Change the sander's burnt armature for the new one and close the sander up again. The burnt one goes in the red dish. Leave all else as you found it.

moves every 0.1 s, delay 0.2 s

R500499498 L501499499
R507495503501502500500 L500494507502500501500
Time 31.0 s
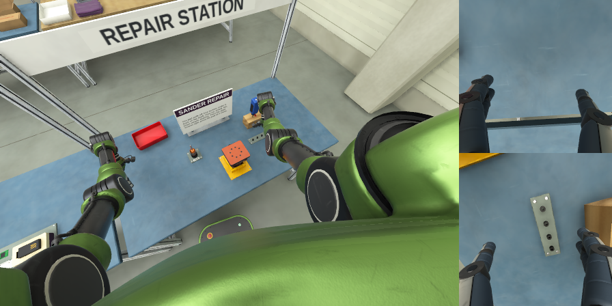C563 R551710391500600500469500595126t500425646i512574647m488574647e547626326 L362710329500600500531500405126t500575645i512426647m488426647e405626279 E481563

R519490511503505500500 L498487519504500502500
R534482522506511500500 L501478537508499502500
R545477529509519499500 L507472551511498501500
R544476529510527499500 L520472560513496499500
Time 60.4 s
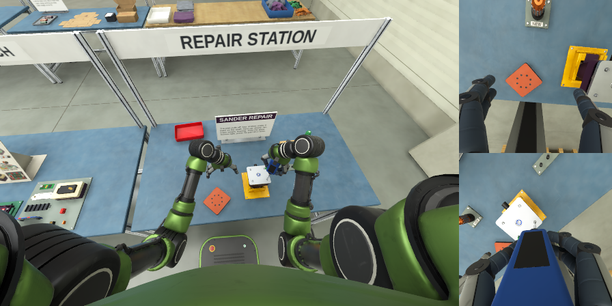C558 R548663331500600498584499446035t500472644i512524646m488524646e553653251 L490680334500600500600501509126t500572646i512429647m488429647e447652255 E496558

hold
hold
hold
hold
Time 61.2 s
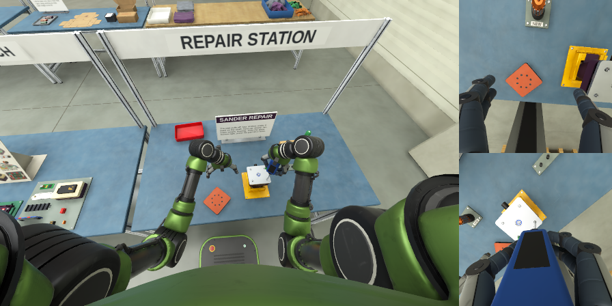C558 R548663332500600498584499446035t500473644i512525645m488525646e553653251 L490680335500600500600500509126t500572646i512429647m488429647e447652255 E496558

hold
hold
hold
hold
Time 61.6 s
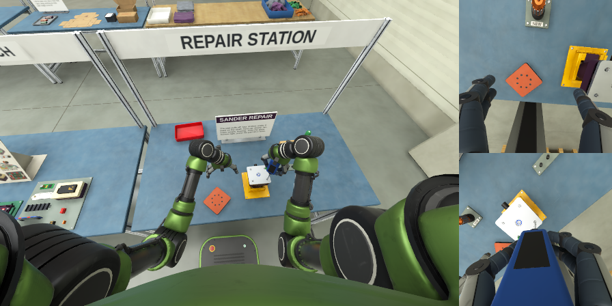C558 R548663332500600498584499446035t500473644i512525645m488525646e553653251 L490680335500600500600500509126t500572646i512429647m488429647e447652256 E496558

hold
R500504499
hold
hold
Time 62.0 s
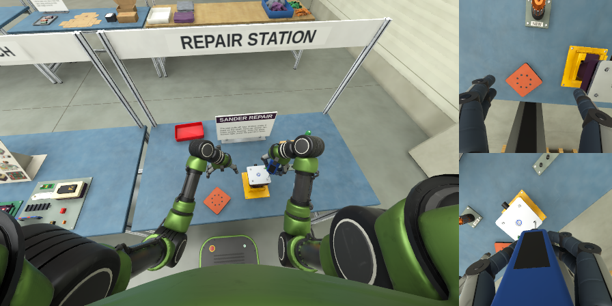C558 R548662332500600498584499446035t500473644i512525645m488525646e553653252 L490680335500600500600500509126t500572646i512429647m488429647e447652256 E496558

hold
hold
hold
hold
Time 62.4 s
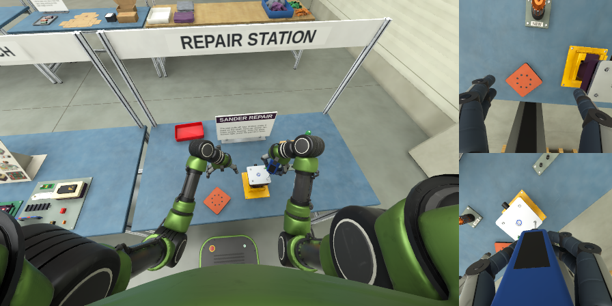C558 R548662332500600498584499446035t500473644i512525645m488525646e553653252 L490680335500600500600500509126t500572646i512429647m488429647e447652256 E496558

hold
hold
R500504498
hold
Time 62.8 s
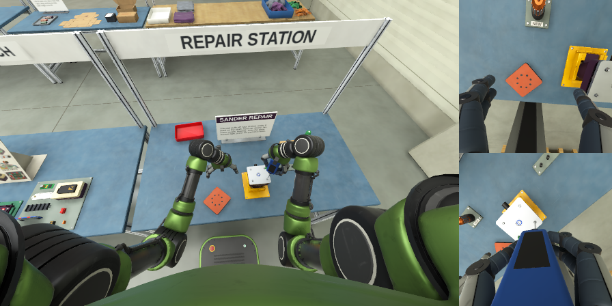C558 R548662332500600498584499446035t500473644i512525645m488525646e553653252 L490680335500600500600500509126t500572646i512429647m488429647e447652256 E496558

hold
hold
hold
hold
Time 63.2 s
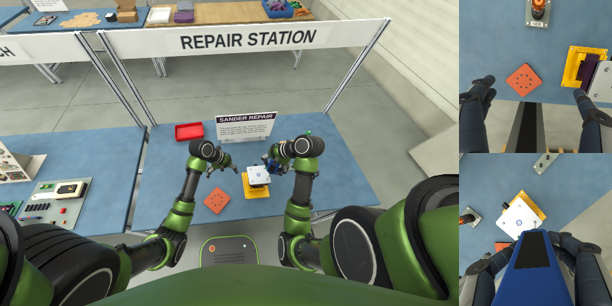C558 R548662332500600498584499446035t500473644i512525645m488525646e553653252 L490680335500600500600500509126t500572646i512429647m488429647e447652255 E496558

hold
hold
hold
hold
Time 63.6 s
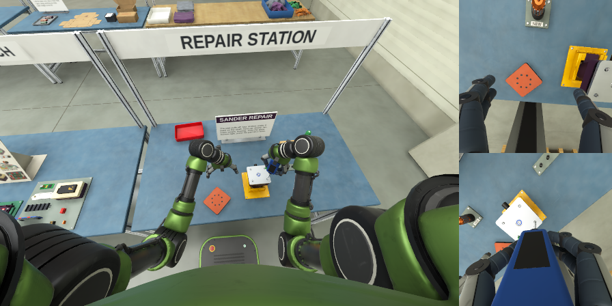C558 R548662332500600498584499446035t500473644i512525645m488525646e553653252 L490680335500600500600500509126t500572646i512429647m488429647e447652255 E496558

hold
R500504499499501500500
R500504499499505500500
R500504499499509500500
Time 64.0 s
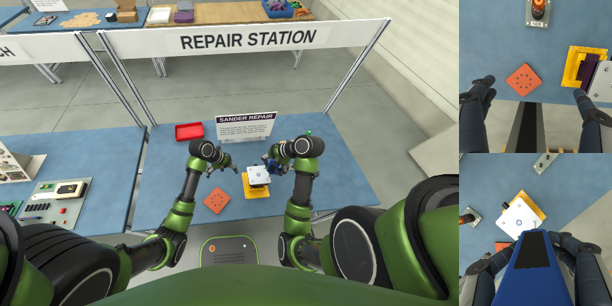C558 R548662332500600498584499446035t500473644i512525645m488525646e553653252 L490680335500600500600500509126t500572646i512429647m488429647e447652255 E496558

R500504498500513500500
R500503498500514500500
R499495498500510500500
R497488498500504500500
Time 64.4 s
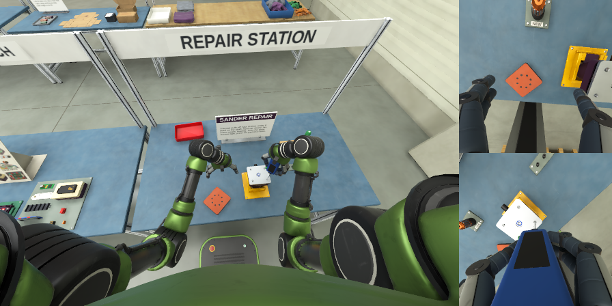C558 R548662332500600498579499439035t500473644i512525645m488525646e553653251 L490680335500600500600500509126t500572646i512429647m488429647e447652255 E496558

R486485497500495500500
R474487496500488500500
R464493495500486500500
R461498495500488500500
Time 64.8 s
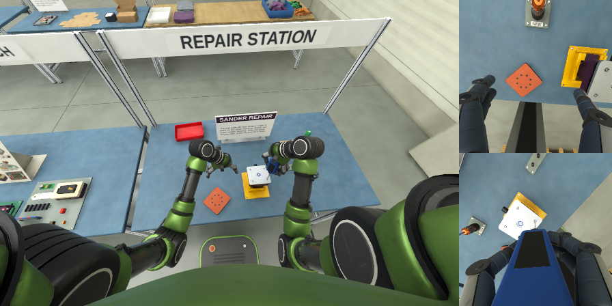C558 R546659331499600498576499435035t500473644i512525645m488525646e553653251 L490680334499600500600501509126t500572646i512429647m488429647e447652255 E496558

R463501495
R467502495
R478502496500499501500
hold
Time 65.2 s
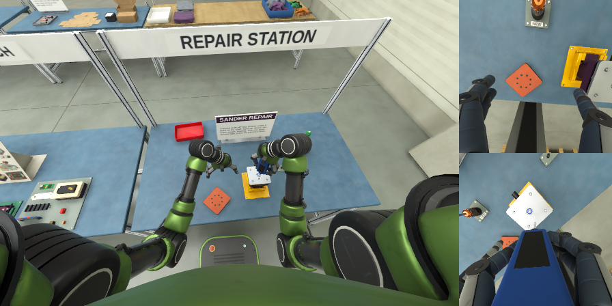C558 R535659330500600497584498445035t500473644i512525645m488525646e552653252 L490680334500600500600501509126t500572646i512429647m488429647e447652255 E496558

hold
hold
hold
hold
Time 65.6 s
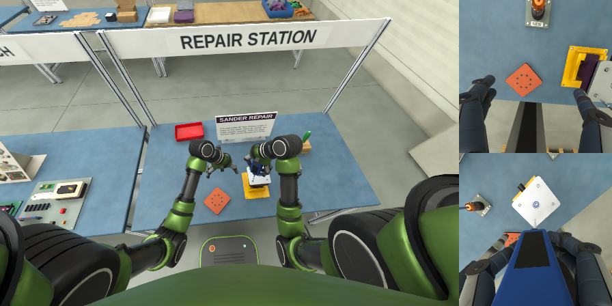C558 R529659329500600497584499446035t500473644i512525645m488525646e552653251 L490680334500600500600500509126t500572646i512429647m488429647e447652255 E496558

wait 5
R500499499
hold
hold
R500502499
R500505499501500500500
R500507499
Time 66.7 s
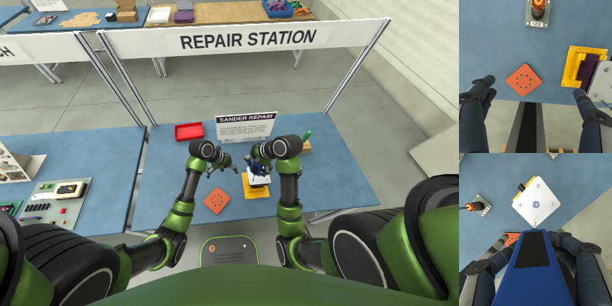C558 R529660330499600497584499446035t500473644i512525645m488525646e552653251 L490680334500600500600500509126t500572646i512429647m488429647e447652255 E496558

R500508499
R500508499
R500507499
R500505499t500541478m500467485
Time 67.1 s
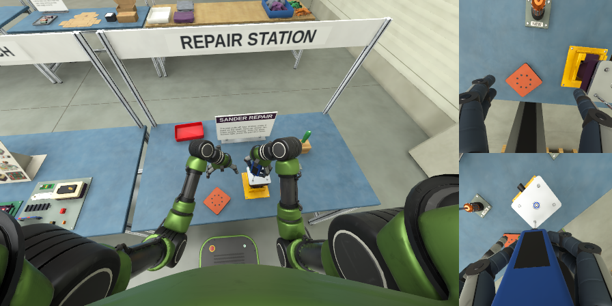C558 R529663330499600498584500446035t500473644i512525645m488525646e552653249 L490680334500600500600500509126t500572646i512429647m488429647e447652255 E496558

hold
hold
hold
hold
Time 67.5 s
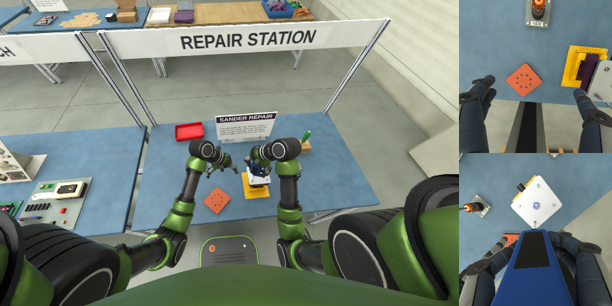C558 R529663330499600498584500446035t500473644i512525645m488525646e553653249 L490680335500600500600500509126t500572646i512429647m488429647e447652256 E496558

hold
hold
R500504499
hold
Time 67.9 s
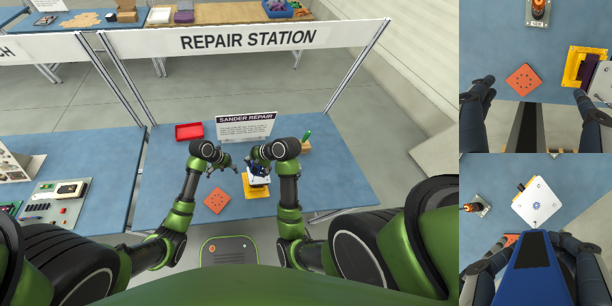C558 R529663330499600498584499446035t500473644i512525645m488525646e553653250 L490680335500600500600500509126t500572646i512429647m488429647e447652256 E496558

hold
hold
hold
hold
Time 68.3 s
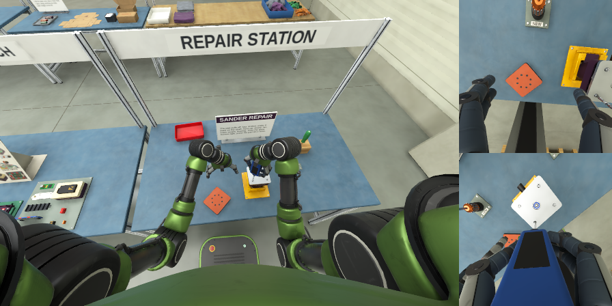C558 R529663330499600498584499446035t500473644i512525645m488525646e552653250 L490680335500600500600500509126t500572646i512429647m488429647e447652256 E496558

hold
hold
hold
R500505499
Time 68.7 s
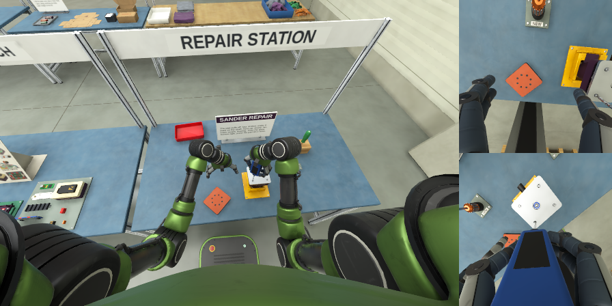C558 R529662330499600498584499446035t500473644i512525645m488525646e552653250 L490680335500600500600500509126t500572646i512429647m488429647e447652256 E496558

hold
hold
hold
hold
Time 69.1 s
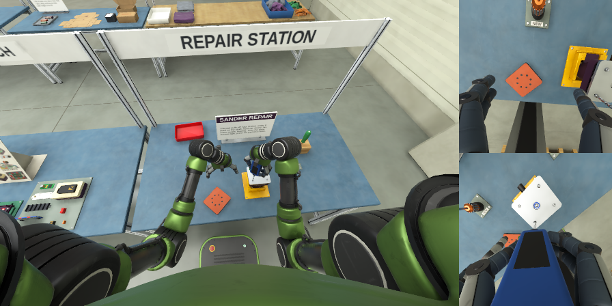C558 R529662330499600498584499446035t500473644i512525645m488525646e552653250 L490680335500600500600500509126t500572646i512429647m488429647e447652256 E496558

R501505499t500542477i500468486m500468486
hold
hold
R500505499
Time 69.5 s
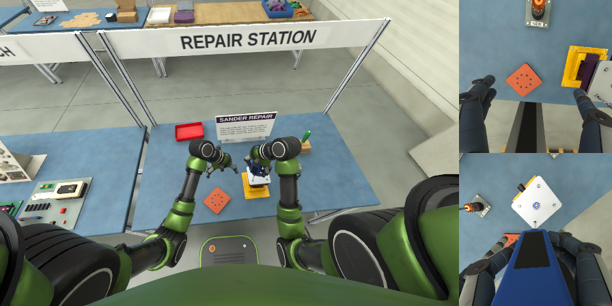C558 R529662330499600498584499446035t500473644i512525645m488525646e552653250 L490680335500600500600500509126t500572646i512429647m488429647e447652256 E496558

hold
hold
hold
hold
